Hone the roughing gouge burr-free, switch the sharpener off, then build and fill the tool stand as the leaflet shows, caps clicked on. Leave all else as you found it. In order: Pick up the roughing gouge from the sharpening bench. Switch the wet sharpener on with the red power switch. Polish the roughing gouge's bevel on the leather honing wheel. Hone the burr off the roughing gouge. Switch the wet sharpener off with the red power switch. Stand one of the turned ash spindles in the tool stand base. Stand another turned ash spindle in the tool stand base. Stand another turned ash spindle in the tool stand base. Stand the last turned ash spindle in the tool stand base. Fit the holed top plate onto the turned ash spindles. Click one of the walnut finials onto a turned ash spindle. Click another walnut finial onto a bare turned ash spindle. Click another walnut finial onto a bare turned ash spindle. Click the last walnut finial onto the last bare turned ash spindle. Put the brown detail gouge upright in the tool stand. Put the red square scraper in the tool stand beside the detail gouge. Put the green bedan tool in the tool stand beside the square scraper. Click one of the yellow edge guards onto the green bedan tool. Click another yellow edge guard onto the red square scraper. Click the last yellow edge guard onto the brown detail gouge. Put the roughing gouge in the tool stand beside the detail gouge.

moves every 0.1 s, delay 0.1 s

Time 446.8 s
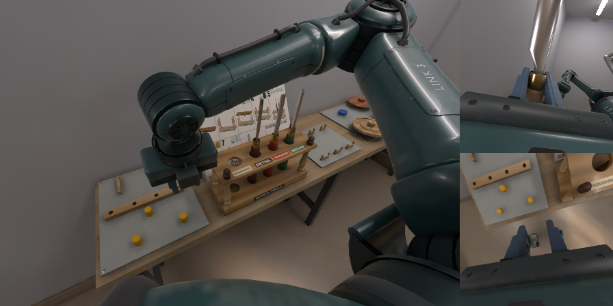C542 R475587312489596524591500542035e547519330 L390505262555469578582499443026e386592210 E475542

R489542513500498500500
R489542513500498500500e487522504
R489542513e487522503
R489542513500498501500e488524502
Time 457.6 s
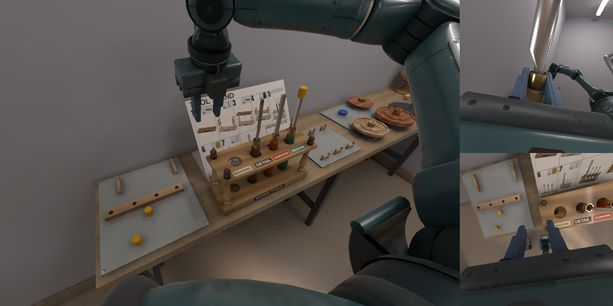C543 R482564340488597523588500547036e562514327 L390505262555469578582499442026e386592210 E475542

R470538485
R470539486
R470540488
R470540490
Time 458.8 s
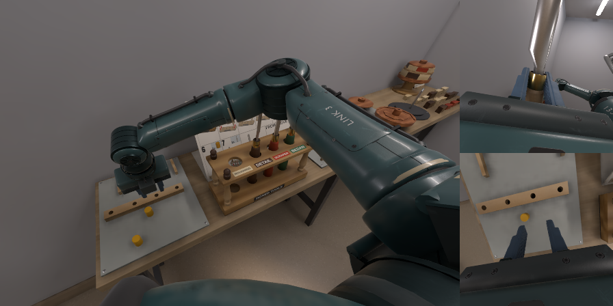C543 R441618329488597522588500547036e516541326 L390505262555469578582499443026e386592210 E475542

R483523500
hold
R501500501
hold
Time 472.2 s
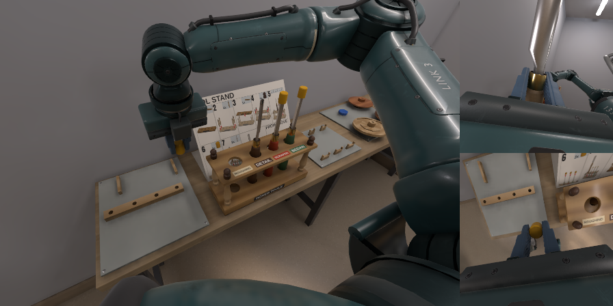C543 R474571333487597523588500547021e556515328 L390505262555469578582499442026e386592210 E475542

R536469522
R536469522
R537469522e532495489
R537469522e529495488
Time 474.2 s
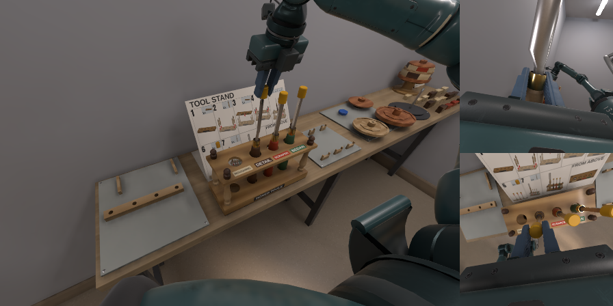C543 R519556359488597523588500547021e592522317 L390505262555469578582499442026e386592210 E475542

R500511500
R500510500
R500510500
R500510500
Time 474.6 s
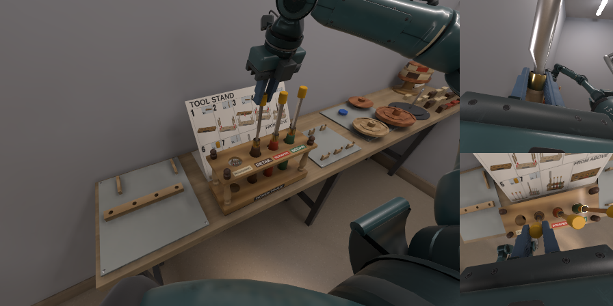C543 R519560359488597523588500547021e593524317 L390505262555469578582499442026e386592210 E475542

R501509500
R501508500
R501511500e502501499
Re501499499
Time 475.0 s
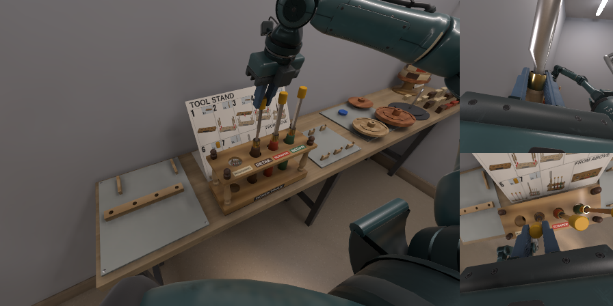C542 R519562359487596524588500547021e593524317 L390505262555469578582499442026e386592211 E475542

R501511500
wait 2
R501512501
R501513501
hold
R502514500
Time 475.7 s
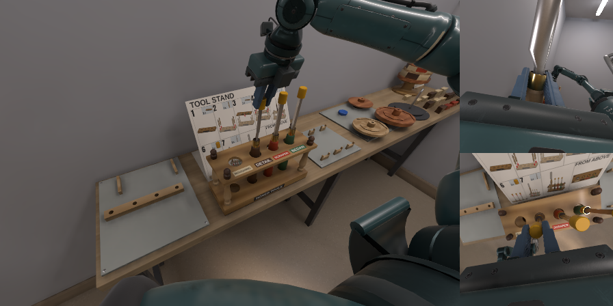C542 R519562360487596525588500547021e593524317 L390505262555469578582499442026e386592211 E475542

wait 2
R502515501
R502516501
R502517500
hold
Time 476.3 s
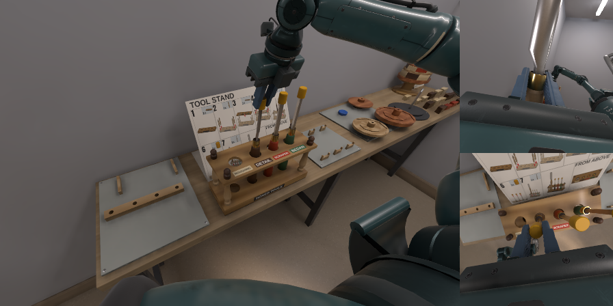C542 R519562360486596525588500547021e594524317 L390505262555469578582499442026e386592211 E475542

hold
hold
R502509501
R502503501
R500501501
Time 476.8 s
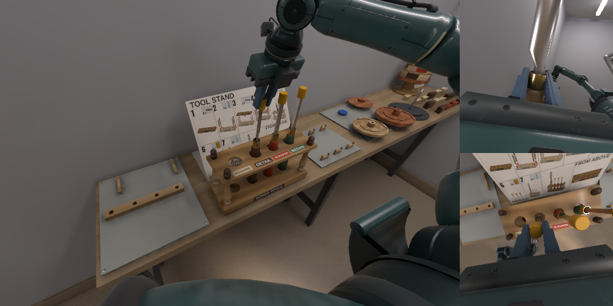C542 R519562359487596524588500547021e593524317 L390505262555469578582499442026e386592210 E475542

hold
hold
R501501500
hold
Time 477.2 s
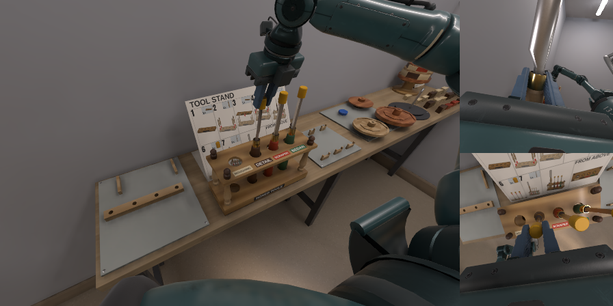C543 R519562359488597523588500547021e593523317 L390505262555469578582499442026e386592210 E475542

R500500501
R499500502
R499502502
R500505501
R501509500
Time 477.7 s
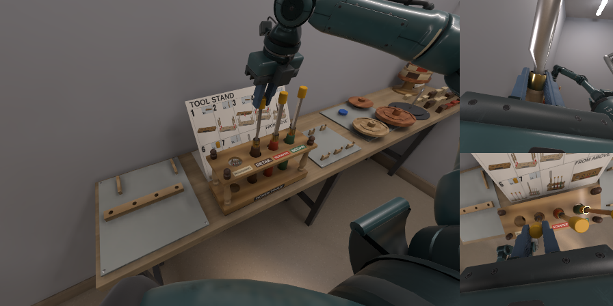C542 R518562360488597523588500547021e593523317 L390505262555469578582499442026e386592210 E475542

R501511500
R501512501
R501512501
hold
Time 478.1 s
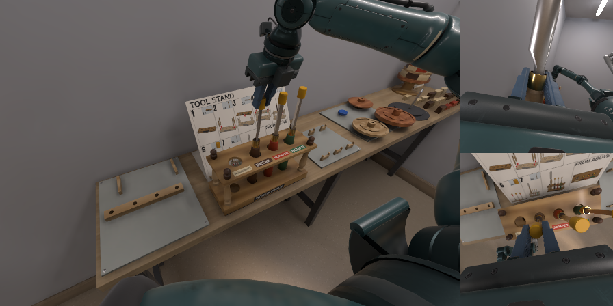C542 R518562360487596524588500547021e593524317 L390505262555469578582499442026e386592211 E475542

hold
R501507501 L516495519500504500500
R501502501499500500515 L531491536500507500500
R501501501499500500500 L536491542500508500500
R501497500 L536491540500508500500
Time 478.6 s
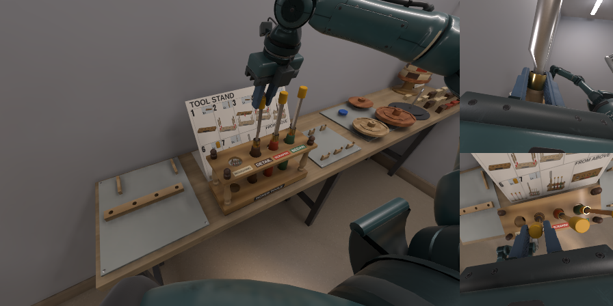C543 R519562359488597523588500547034e593524317 L400502274561469573576499436026e385590216 E475542

R501478498 L535491538500508500500
R505464497 L535491539500508500500
R519474491500503500500 L535491539500508501500
R534490485500506500500 L536491539500508501500
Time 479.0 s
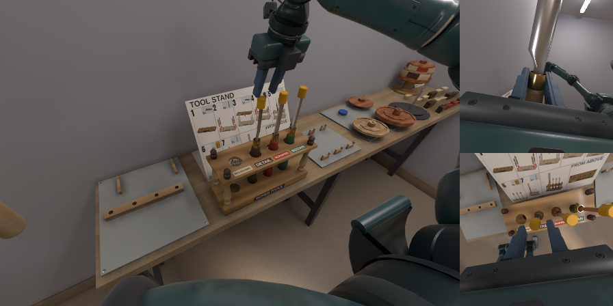C543 R522552358488597523589500545036e594521315 L416499292570469564568500426026e385586230 E475542

R543502481500508500500 L536490539500508500500
R546507479500509500500 L536491539500508500500
R546508479500508500500 L536493537500508500500
R547509478499508500500 L538495535500508500500
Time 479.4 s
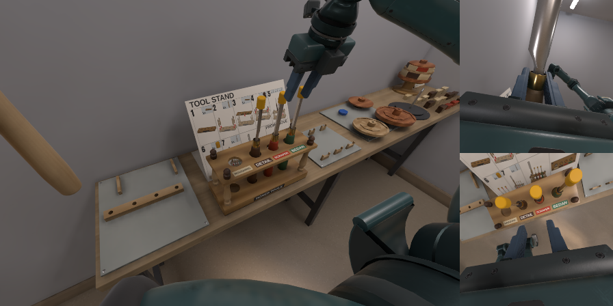C543 R542553349491596525594500534036e608530303 L431496309578469555558500418026e390580246 E475542

R547509478499508500500 L540498532500507500500
R547509479500508500500 L542501529500506500500
R547508479500509500500 L543504527500506500500
R544508479499508499500e514528467 L545506525500506500500
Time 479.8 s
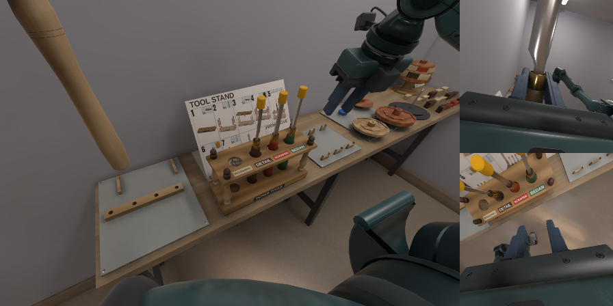C543 R563557339494596526598501521036e619542287 L449497323583469546549500413026e400577259 E475542

R526505487499505499500 L547508523500505500500
R508502496 L547510522500505500500
R500500500 L546511522500505500500
L547511521500506500500e528498516
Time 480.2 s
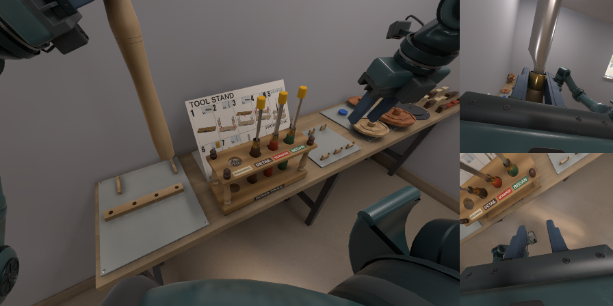C543 R570558336496597526599500517036e621546283 L470501333587469539541500409026e412578268 E475542

L548510520500505500500
L548510521500505500500
L548510521500506500500
L547511520499506500500
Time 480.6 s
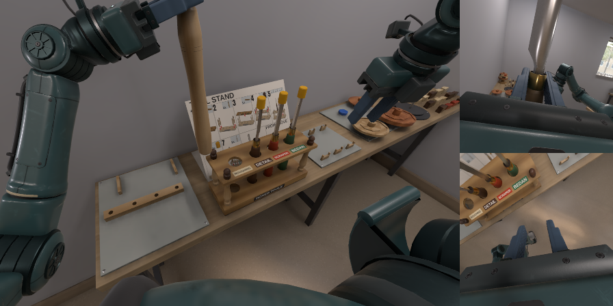C543 R569558336496597525599500517036e621546283 L490506343590469531533501406026e426575275 E475542

L542514518499504500500
L536516515500503500500e520495505
L527521512e510498502
L517523509e505503499
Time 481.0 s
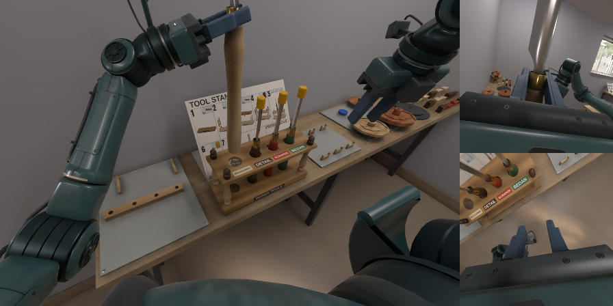C543 R569558336496597525599500517036e621546283 L506514350591469527528500404026e436573277 E475542

L508515504e502504498
L503504501e500501499
hold
hold
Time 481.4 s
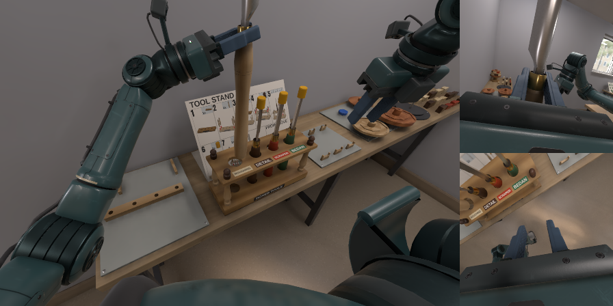C543 R569558336496597525599500517036e621546283 L508519351591470527528500404026e437574277 E475542

hold
hold
hold
L500498499
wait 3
L495499500
L491500500
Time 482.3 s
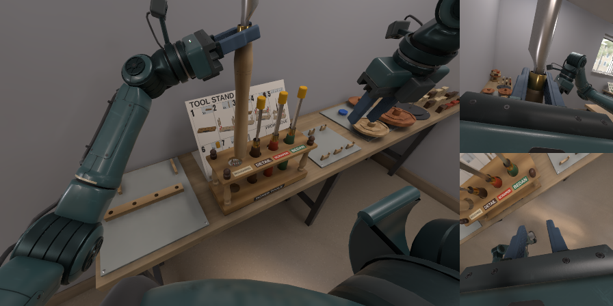C543 R569558336496597525599500517036e621546283 L508518351592470527528500404026e436574277 E475542

L491502501
L494504500
L497503500
hold
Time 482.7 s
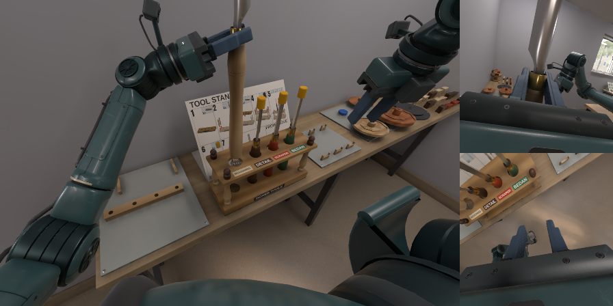C543 R569558336496597525599500517036e621546283 L504520351592470527528500404026e435576276 E475542

hold
hold
L500500500500500499504
L500502500
L500504500500500500500
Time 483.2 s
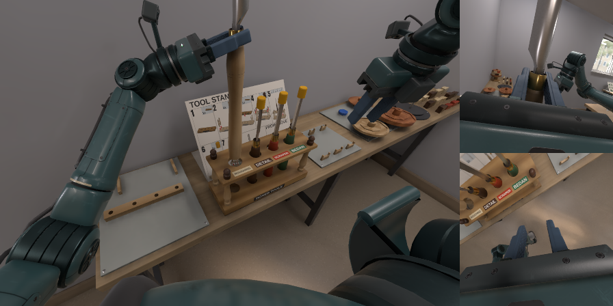C543 R569558336496597525599500517036e621546283 L504520352591469527528500404026e435576276 E475542

L500504499
L500505499
L500505500
L500505500
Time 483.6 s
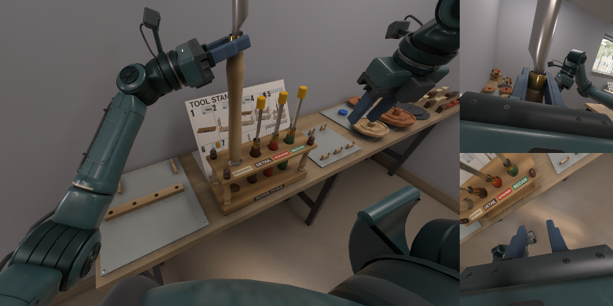C543 R569558336496597525599500517036e621546283 L504523351591470527528500404026e435578275 E475542

L500504500
L500504499
hold
L501500500
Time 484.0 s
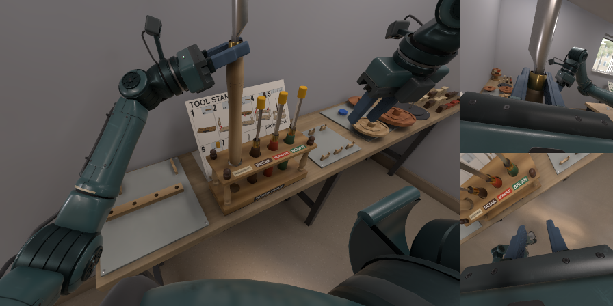C543 R569558336496597525599500517036e621546283 L504525351591469527528500404026e436579275 E475542

L501499500
hold
L500499499
L500513500
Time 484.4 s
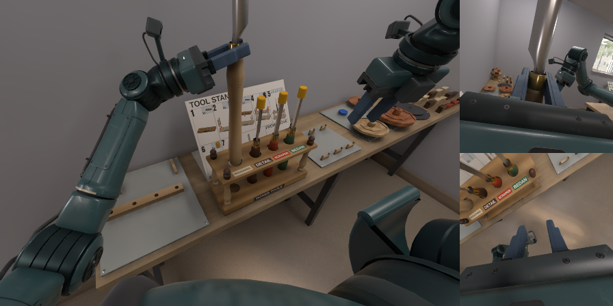C543 R569558336496597525599500517036e621546283 L504525351591470527528500404026e436579275 E475542

L500531500
L500541500
L500541500e503518488
L500538500
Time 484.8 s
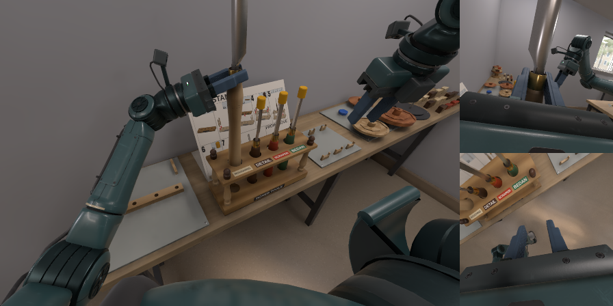C543 R569558336496597525599500517036e621546283 L504542351591469526528500404026e438587270 E475542

L500534501
L501526500
L501520500
L500511499
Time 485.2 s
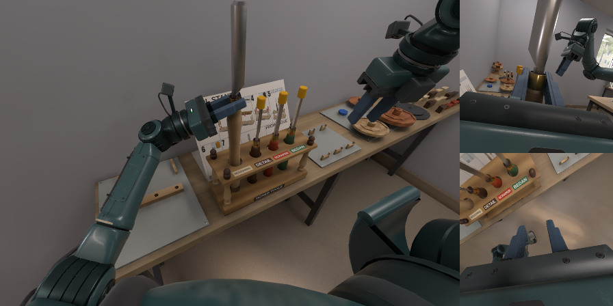C543 R569558336496597525599500517036e621546283 L504555351592470526528500404026e440591267 E475542

hold
L500499500
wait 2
L500500500
L500502500
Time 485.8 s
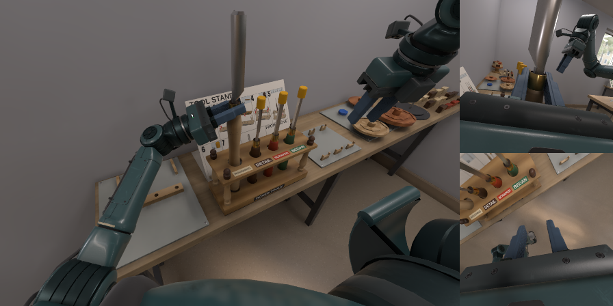C543 R569558336496597525599500517036e621546283 L504556351592470526528500404026e440592266 E475542

L500504500
L500504499
L500505499
L500505500
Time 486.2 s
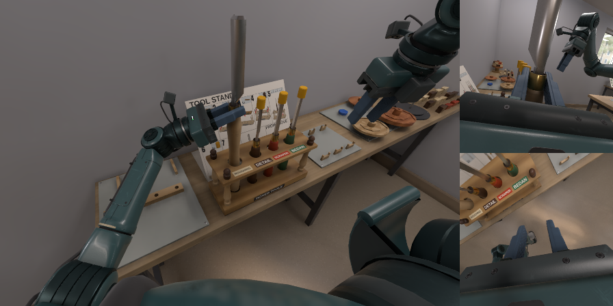C543 R569558336496597525599500517036e621546283 L504558351592470526528500404026e440592266 E475542

L500505500
L501503500
hold
hold
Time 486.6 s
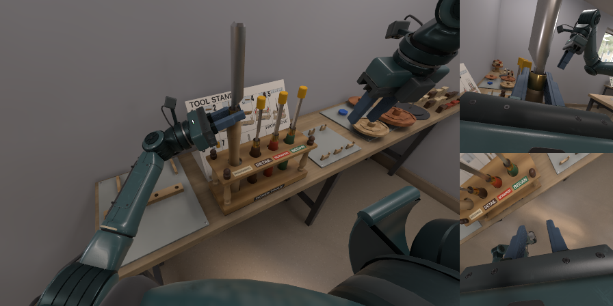C543 R569558336496597525599500517036e621546283 L504561352592470526528500404026e441593265 E475542

hold
L500500499
L500502499
L500504500
L500504500
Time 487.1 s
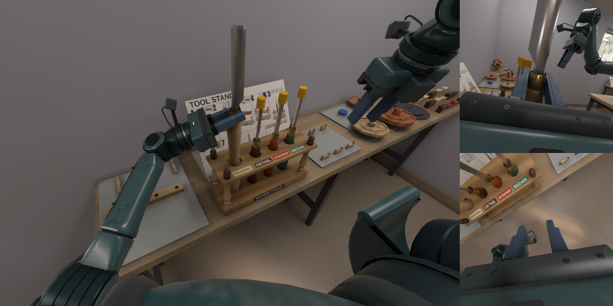C543 R569558336496597525599500517036e621546283 L504562351592470526528500404026e441593265 E475542

L500499500
hold
hold
hold
hold
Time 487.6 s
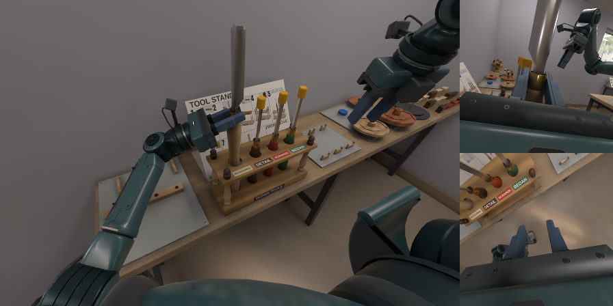C543 R569558336496597525599500517036e621546283 L504562351592470526528500404026e441593265 E475542

hold
L500500500500500500524
hold
hold
hold
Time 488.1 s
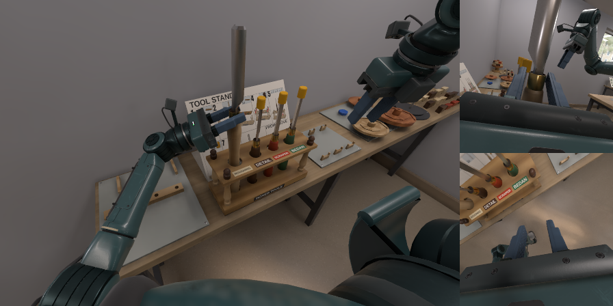C543 R569558336496597525599500517036e621546283 L504562351592470526528500404045e441593265 E475542

hold
hold
L499500500
L490497497
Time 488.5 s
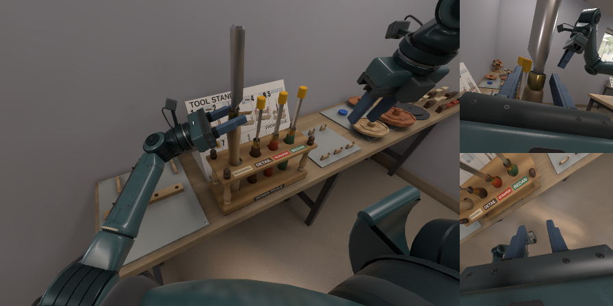C543 R569558336496597525599500517036e621546283 L504562351592470526528500404050e441593265 E475542

L478493493
L471490489
L470487486
L469484481
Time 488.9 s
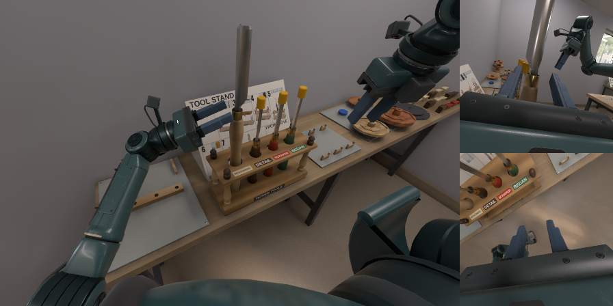C543 R569558336496597525599500517036e621546283 L493557347592470527528500404050e433596262 E475542

L468481476
L468479473e472506483
L469478472e472504484
L479486480e483503489
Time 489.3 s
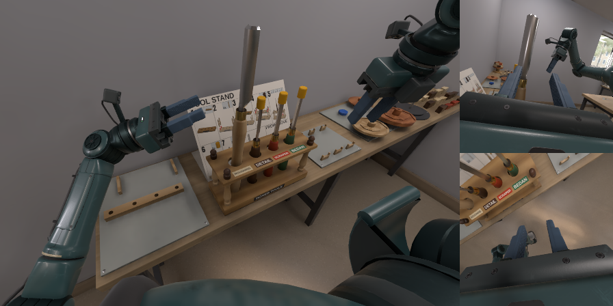C542 R569558336496597525599500517036e621546283 L479548335592470527528500404050e421598255 E475542

L493495493e495501496
L500499500
hold
hold
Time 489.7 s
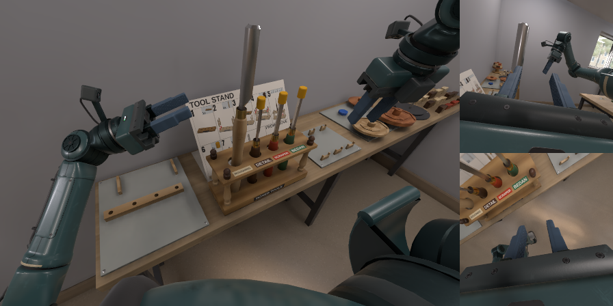C543 R569558336496597525599500517036e621546283 L477547333592470527528500404050e420599254 E475542

hold
hold
L500500501
hold
hold
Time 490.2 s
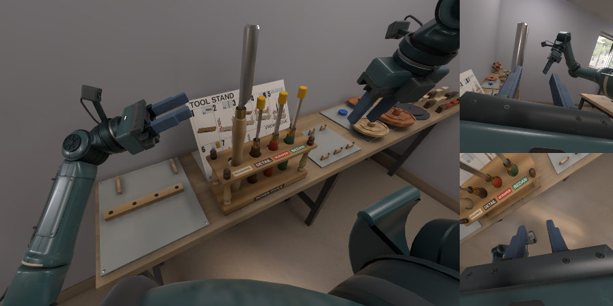C543 R569558336496597525599500517036e621546283 L477547334592470527528500404050e420599254 E475542

hold
hold
hold
hold
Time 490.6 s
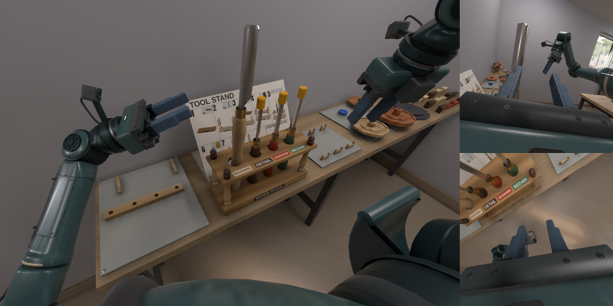C543 R569558336496597525599500517036e621546283 L477547334592470527528500404050e420599254 E475542

hold
hold
hold
hold
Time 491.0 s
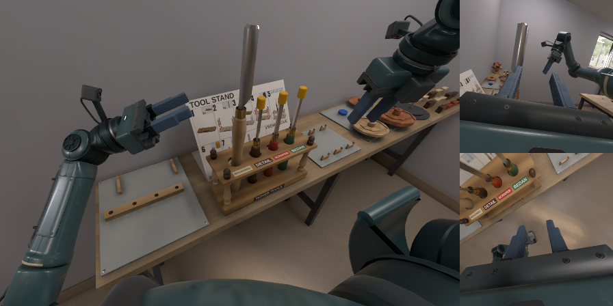C543 R569558336496597525599500517036e621546283 L477547334592470527528500404050e420599254 E475542

done
